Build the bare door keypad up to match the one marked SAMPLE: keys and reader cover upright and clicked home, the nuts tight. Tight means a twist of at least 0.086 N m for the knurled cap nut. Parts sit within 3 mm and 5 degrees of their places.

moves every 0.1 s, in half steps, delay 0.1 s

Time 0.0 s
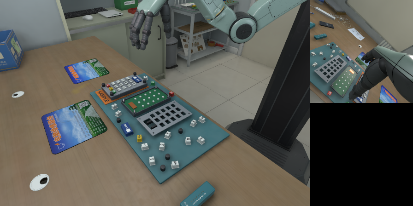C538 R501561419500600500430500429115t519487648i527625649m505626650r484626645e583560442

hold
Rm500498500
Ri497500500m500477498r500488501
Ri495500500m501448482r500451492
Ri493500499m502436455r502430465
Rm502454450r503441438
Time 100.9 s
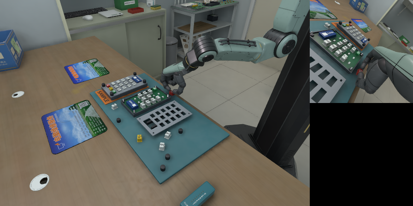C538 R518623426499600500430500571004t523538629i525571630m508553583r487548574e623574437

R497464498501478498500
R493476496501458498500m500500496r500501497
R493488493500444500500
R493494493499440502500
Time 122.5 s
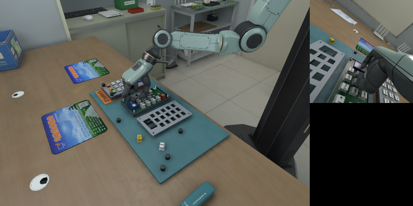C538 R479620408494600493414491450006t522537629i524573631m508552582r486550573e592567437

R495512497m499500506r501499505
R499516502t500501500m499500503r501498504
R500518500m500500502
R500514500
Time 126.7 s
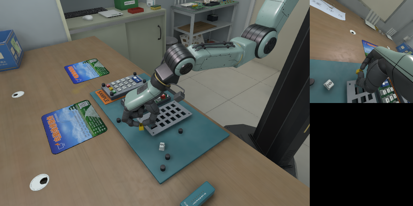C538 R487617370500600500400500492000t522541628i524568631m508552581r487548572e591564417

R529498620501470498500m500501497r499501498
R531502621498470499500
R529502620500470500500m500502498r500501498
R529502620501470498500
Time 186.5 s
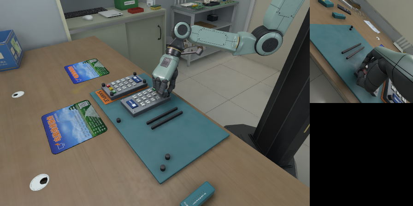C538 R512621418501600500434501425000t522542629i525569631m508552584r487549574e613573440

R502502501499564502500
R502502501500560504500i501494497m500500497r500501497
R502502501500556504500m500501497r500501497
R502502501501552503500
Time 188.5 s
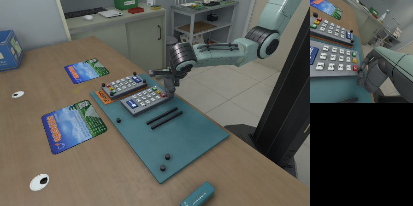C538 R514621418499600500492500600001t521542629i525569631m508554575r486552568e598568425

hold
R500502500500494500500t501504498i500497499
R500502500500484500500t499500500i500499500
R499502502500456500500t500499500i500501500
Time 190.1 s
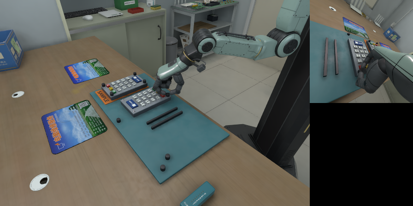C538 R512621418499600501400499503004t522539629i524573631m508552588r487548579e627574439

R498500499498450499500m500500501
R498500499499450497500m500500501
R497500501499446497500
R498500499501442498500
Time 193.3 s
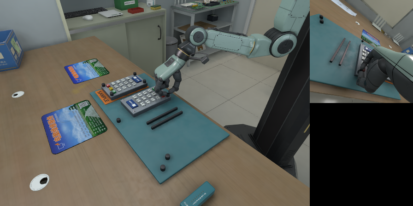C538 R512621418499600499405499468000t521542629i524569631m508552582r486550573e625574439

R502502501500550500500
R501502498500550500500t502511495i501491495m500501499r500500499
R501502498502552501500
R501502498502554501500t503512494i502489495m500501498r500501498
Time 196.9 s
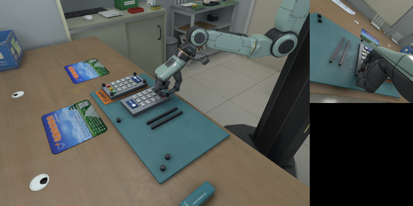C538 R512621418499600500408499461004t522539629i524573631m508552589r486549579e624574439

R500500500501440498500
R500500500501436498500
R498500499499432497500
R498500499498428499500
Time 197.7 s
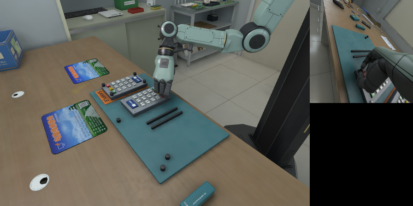C538 R512621417499600500488500401004t522539629i524573631m508552589r486549579e596569442

R500500500500470496500
R500498500
hold
hold
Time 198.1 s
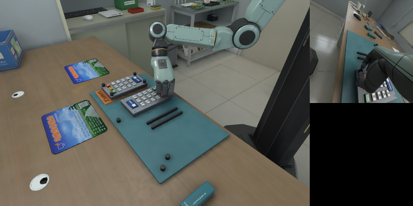C538 R512621417500600500513500401004t522539629i524573631m508552589r486549579e588565442

R500502500502504501500t500502500i500498500
R500502500502512501500t500505500i501495500
R502500501500542500500i501494500
R501500503500572500500t500501500i501494500
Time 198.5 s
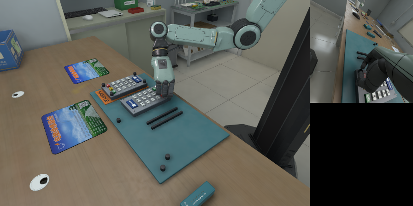C538 R512621417500600501509501400001t522541629i524571631m508552589r486549579e589566442

R502502504499582502500t501502498i500497498
R501502503499582502500t501503498i500497497m500500498r500500498
R501502503502578501500m500500497r500500497
R501502503501574503500m500500497
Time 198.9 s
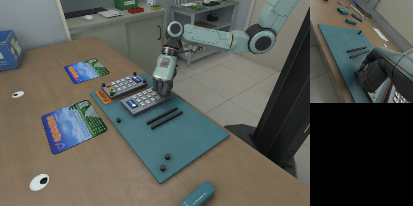C538 R512621417501600500453500412000t522542629i524570631m508552589r486549579e606571441

R502502501499568502500t501504498i501496498m500500497r500500498
R502502501499564502500m500500497r500501498
R502502501500560504500t502506498i501495498r500501498
R502502501500556504500
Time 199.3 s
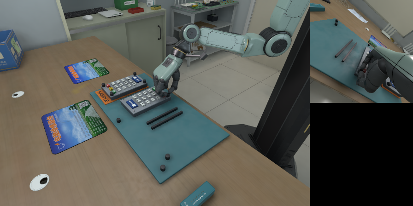C538 R512621418501600500415500448000t522542629i525569630m508552585r486549576e620574440

R502502501501552503500t502507497i501494497m500500498r500500498
R500502500502550501500
R501502498502550501500t502508496i501492496m500501498r500500498
R501502498500550500500
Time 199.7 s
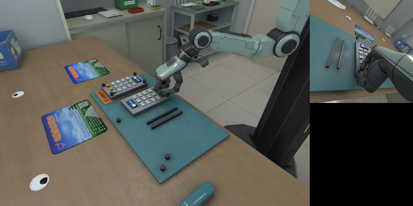C538 R512621418499600500401499486000t522542629i525569630m508552582r486549573e627574439

R500502500500552500500t502510495i501491496m500500498r500501499
R500502500502554501500
R501502498500558500500
R501502498499562497500t504512494i502490495m500501499r500500498
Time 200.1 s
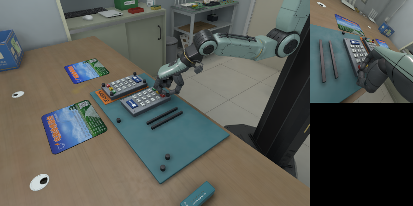C538 R513621418498600500403498526000t521542629i524569630m508553580r486550572e626574439

R501502498499566497500
R501502498499570497500
R501502498499574497500t505514493i502489494m500500498r500501499
R499502497501576498500
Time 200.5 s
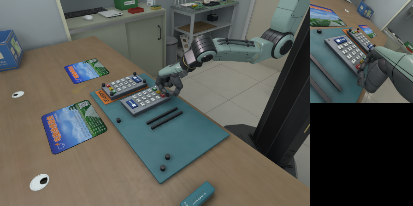C538 R513621418499600500428499569000t520542629i525569630m508554579r486550570e617573435

R499502497501568498500
R498502496501554498500t506515492i502488493m500500499r500500499
R497502498500530496500
R497502498500510496500
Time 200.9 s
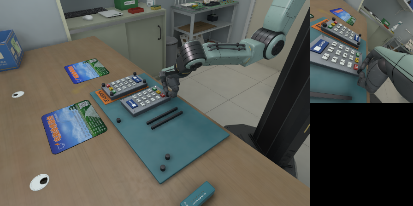C538 R514621418498600500470499595000t518542629i524569630m508553578r486551569e605570428

Rt508516492m500501499r500501499
hold
R498502499500500500500
R498502499500504500500
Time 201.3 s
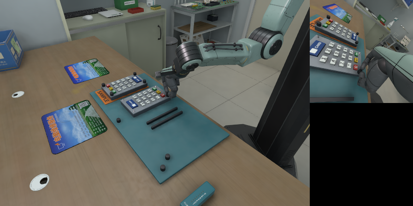C538 R514621418500600500474499597000t518542629i524569630m508554576r486552568e603570427

R497502498500510500500
R497502498498516499500
R497502498499522497500
R497502498501520498500
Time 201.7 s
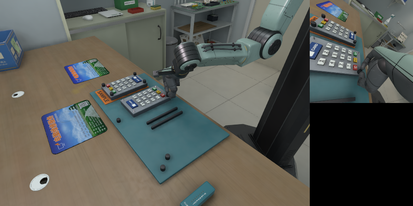C538 R514621418499600500483500599000t519542629i524569630m508554576r486552568e601569426

R497502498500516500500
hold
hold
Rt507512494i502491496
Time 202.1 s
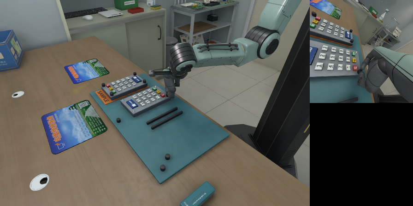C538 R514621418499600500492500600000t519542629i524569630m508554576r486552568e598568425

Rt502504498i500497499
R496500500t500499500i500501500
hold
Rt500499500
Rt500498500i500502500
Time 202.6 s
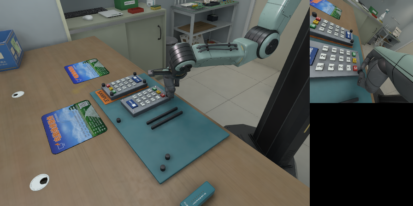C538 R513621418499600500492500600001t519541629i524569630m508554576r486552568e598568424

Rt500496500i500504500
Ri499504500m500499503r500499502
Rt502498500i499503500m500499506r500498506
Rm500500507r500499506
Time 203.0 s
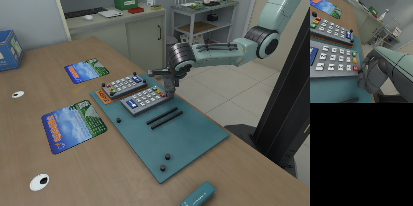C538 R513621418500600500492500600006t519538629i524573630m508554578r486551569e598568424

Rt503500500i500501500m500500507r500499507
R500498500500502500500m500499506r500499506
R500496500m500500503r500498505
R500492500m500500502
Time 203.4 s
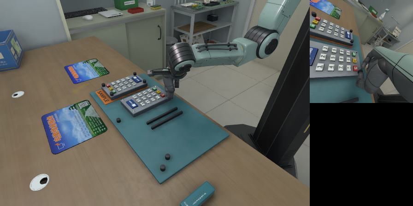C538 R513621418500600500493500600007t522538629i524575630m508553587r487549578e597568424

R501486498500498500500m500500502
R500486488500490500500
R498492468501476498500
R497496430500446500500m500500501
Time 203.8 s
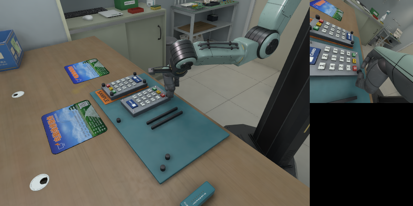C538 R513618416500600500488500599007t522538629i524575630m508553589r487548579e598568424

R496496394500418500500
R495498375500404500500
R492500368498398499500
R492500373497400501500
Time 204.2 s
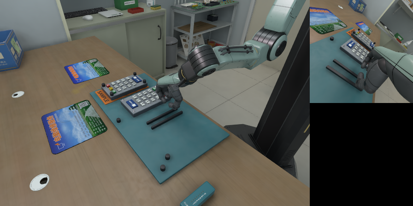C538 R512618392501600501432499573007t522538629i524575630m508553589r487548579e604569422

R492500377497404501500
R494500381497408501500
R495500386496412500500
R494500395496418500500
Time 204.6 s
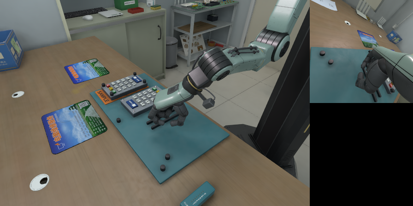C538 R510618365501600502400501509007t522538629i524575630m508553589r487548579e606570421

R494500404494424501500
R496506420494436501500
R495514436496450500500
R497526460497470501500
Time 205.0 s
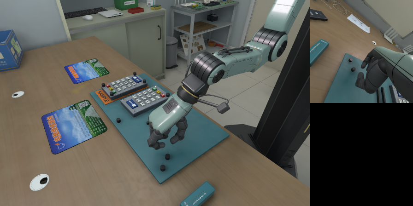C538 R508619346500600502410501457007t522538629i524575630m508553589r487548579e601567417

R498534485497486501500
R501532498
R500524500
R500514500
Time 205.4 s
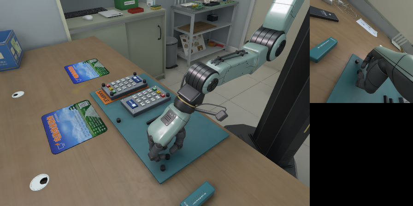C538 R508626342500600501415500448007t522538629i524575630m508553589r487548579e598566415

hold
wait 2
R500498500
R500496500
hold
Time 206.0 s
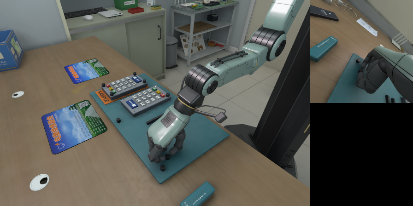C538 R508627342500600500414500448007t522538629i524575630m508553589r487548579e599566415

R500500500498500499500
hold
R499500502
hold
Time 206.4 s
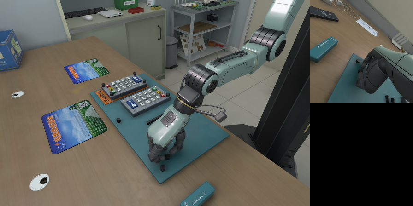C538 R508626342500600500414500448007t522538629i524575630m508553589r487548579e599566416

hold
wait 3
Rt500503500i500497500
Rt500505500i500495500
hold
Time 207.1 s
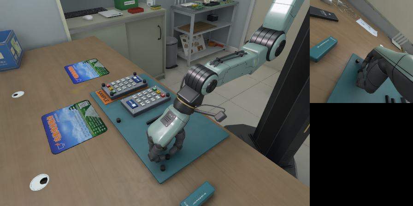C538 R508626342500600500414500448005t522539629i524573631m508553589r487548579e599566416

Rt500503500i501495500
Rt500498500i500499500
R499500502t500500499i500498499m500500499r500500499
Rt500502498i500497498m500499496r500500497
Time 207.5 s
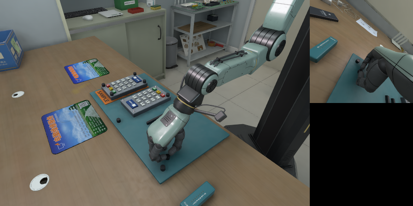C538 R508626342500600500414500448001t522541629i524570631m508553589r487548579e599566416

R500500500r500500496
R500494500t501503499i501497499m500500496
R500482500t501504499i501496499m500500496r500500497
R501470503m500500496r500500497
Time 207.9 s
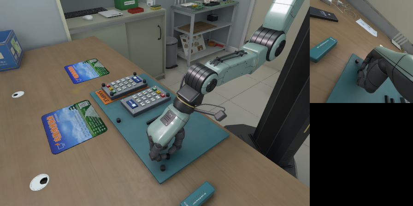C538 R508625342500600500414500448000t522541628i525569630m508552585r487548576e599566416

R499462509500496500500m500500496r500500497
R496464526500488500500t500505498m500500496r500501497
R494476551500476500500r500501497
R492488570500466500500m500501497r500501497
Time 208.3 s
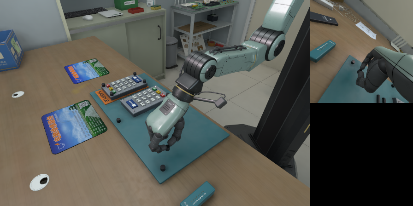C538 R507618346500600500418500443000t522541629i525569631m508552579r487549572e599567417

R490496581500460500500
R489500585501458498500r500501498
R489500590501458498500
R488500596501454498500
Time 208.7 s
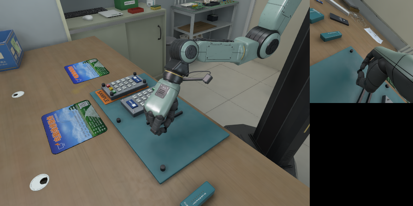C538 R506617365500600500439500421000t522542629i525569631m508553577r486550569e599568425

R488500603501450498500
R486500609501448498500
R486502614501446498500
R484500620501442498500
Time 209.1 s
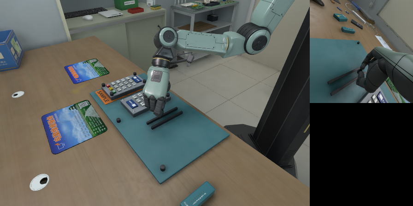C538 R503617388499600500473499404000t522542629i525569631m508553577r486550568e593567432

R486500625502440497500
R484498629502438497500
R484498629504438498500
R484500620504444498500
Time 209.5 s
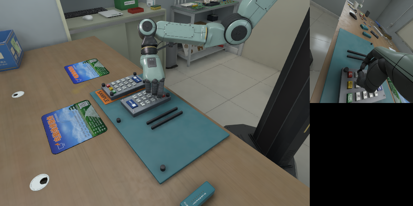C538 R501617415499600499520499402000t522542629i525569631m508553577r486550568e578560441

R488500603504452498500
R493500571504464498500
R498502534504482498500
R499502509
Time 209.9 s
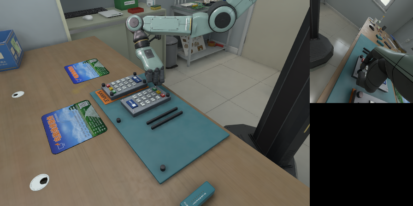C538 R499617435499600499549499413000t522542629i525569631m508553577r486550568e565551448

R499502502t501504498r500501500
Rt501502499i500498499m500500501r500500502
R500502500m500500503r500500503
Rr500499503
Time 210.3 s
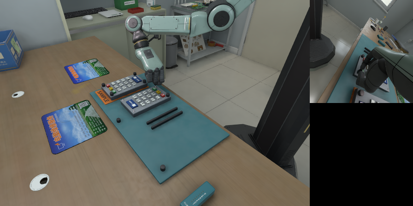C538 R499618435500600500550500413001t522541629i525569631m508553578r486551569e563550448

Rm500500503r500499502
hold
hold
R499498497
R499500494
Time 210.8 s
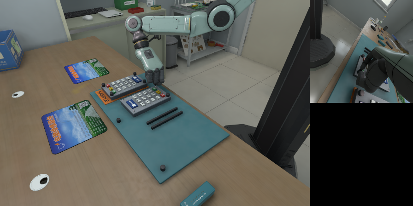C538 R499618435500600501550500413001t523541629i524569631m508553581r487550572e563550448

R499502494
R499504497
R500506500
R502508501
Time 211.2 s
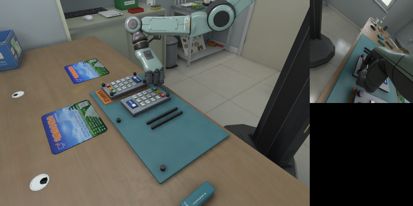C538 R499618434500600501550500413001t523541629i524569631m508553581r487550572e563549448

R500510500i500497499r500500501
R500510500t500503499
hold
hold
